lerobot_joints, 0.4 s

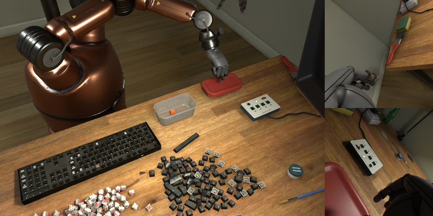R joints -62 94 -81 70 41 51 51, 591 35 83, -1 0 -100, 73 -68 0, 16, tips 13 19 104, 12 59 106, 5 36 62, -9 34 55. L joints 4 29 -16 84 3 27 -23, 594 337 202, 0 0 -100, -100 0 0, 81, tips 13 10 103, 18 -89 104, 3 -89 105, -11 -90 102. Torso joints 18. Camera 580 -796 770, -16 66 -73, 97 24 0
{"right_j1.pos": -62.2, "right_j2.pos": 93.8, "right_j3.pos": -80.8, "right_j4.pos": 70.2, "right_j5.pos": 41.4, "right_j6.pos": 51.4, "right_j7.pos": 51.2, "right_grip.pos": 19, "right_thumb_x.pos": 12.6, "right_thumb_y.pos": 19.4, "right_thumb_z.pos": 104.4, "right_index_x.pos": 12.5, "right_index_y.pos": 59.1, "right_index_z.pos": 105.6, "right_middle_x.pos": 5.4, "right_middle_y.pos": 36.4, "right_middle_z.pos": 61.8, "right_ring_x.pos": -8.6, "right_ring_y.pos": 33.8, "right_ring_z.pos": 55.4, "left_j1.pos": 3.6, "left_j2.pos": 29.0, "left_j3.pos": -15.9, "left_j4.pos": 84.2, "left_j5.pos": 2.6, "left_j6.pos": 26.7, "left_j7.pos": -23.3, "left_grip.pos": 100, "left_thumb_x.pos": 12.6, "left_thumb_y.pos": 10.3, "left_thumb_z.pos": 103.3, "left_index_x.pos": 17.8, "left_index_y.pos": -89.0, "left_index_z.pos": 104.3, "left_middle_x.pos": 3.4, "left_middle_y.pos": -89.5, "left_middle_z.pos": 105.3, "left_ring_x.pos": -10.6, "left_ring_y.pos": -90.1, "left_ring_z.pos": 102.1, "t1.pos": 18.0}

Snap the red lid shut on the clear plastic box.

{"right_j1.pos": -51.8, "right_j2.pos": 98.5, "right_j3.pos": -85.9, "right_j4.pos": 44.5, "right_j5.pos": 38.0, "right_j6.pos": 69.2, "right_j7.pos": 71.0, "right_grip.pos": 19, "right_thumb_x.pos": 12.7, "right_thumb_y.pos": 18.9, "right_thumb_z.pos": 104.4, "right_index_x.pos": 12.4, "right_index_y.pos": 58.8, "right_index_z.pos": 105.6, "right_middle_x.pos": 5.4, "right_middle_y.pos": 36.5, "right_middle_z.pos": 61.9, "right_ring_x.pos": -8.6, "right_ring_y.pos": 33.8, "right_ring_z.pos": 54.9, "left_j1.pos": 3.6, "left_j2.pos": 29.0, "left_j3.pos": -15.9, "left_j4.pos": 84.1, "left_j5.pos": 2.6, "left_j6.pos": 26.8, "left_j7.pos": -23.3, "left_grip.pos": 100, "left_thumb_x.pos": 12.6, "left_thumb_y.pos": 10.3, "left_thumb_z.pos": 103.3, "left_index_x.pos": 17.8, "left_index_y.pos": -89.0, "left_index_z.pos": 104.3, "left_middle_x.pos": 3.4, "left_middle_y.pos": -89.5, "left_middle_z.pos": 105.3, "left_ring_x.pos": -10.6, "left_ring_y.pos": -90.1, "left_ring_z.pos": 102.1, "t1.pos": 18.0}
